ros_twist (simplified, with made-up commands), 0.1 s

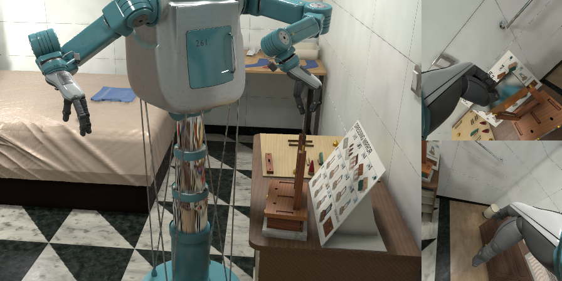R 189 -540 395, -1 1 -100, 100 -1 -1, 96, tips 15 -12 123, 21 106 124, 4 106 125. L 476 61 379, 0 0 -100, -80 -60 0, 2, tips 15 -37 124, 24 -54 125, 6 -53 125. Base. Camera 1310 -1065 832, -69 62 -38, 66 75 1

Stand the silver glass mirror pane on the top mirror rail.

right_twist: {linear: {x: 0.000, y: 0.000, z: 0.000}, angular: {x: 0.00, y: 0.00, z: 0.00}}
right_gripper: {position: 0.096}
right_thumb: {thumb_x: 0.000, thumb_y: 0.000, thumb_z: 0.000}
right_index: {index_x: 0.000, index_y: 0.000, index_z: 0.000}
right_middle: {middle_x: 0.000, middle_y: 0.000, middle_z: 0.000}
left_twist: {linear: {x: 0.007, y: 0.004, z: -0.109}, angular: {x: 0.02, y: 0.12, z: 0.09}}
left_gripper: {position: 0.000}
left_thumb: {thumb_x: 0.000, thumb_y: 0.000, thumb_z: 0.000}
left_index: {index_x: 0.000, index_y: 0.000, index_z: 0.000}
left_middle: {middle_x: 0.000, middle_y: 0.000, middle_z: 0.000}
cmd_vel: {linear: {x: 0.000, y: 0.000}, angular: {z: 0.00}}
